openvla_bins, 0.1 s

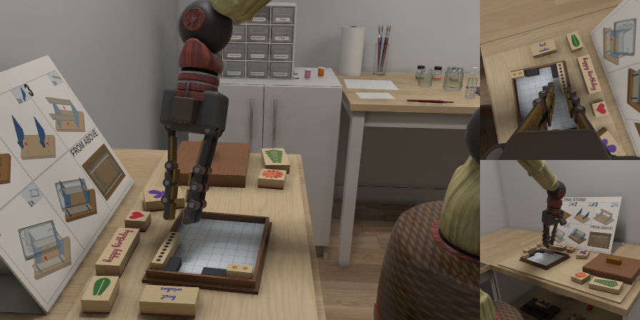R -89 73 739, -13 99 0, -95 -13 29, 23. Camera 1216, 1 -93 -36

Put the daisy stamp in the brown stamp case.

134 124 138 128 141 132 123
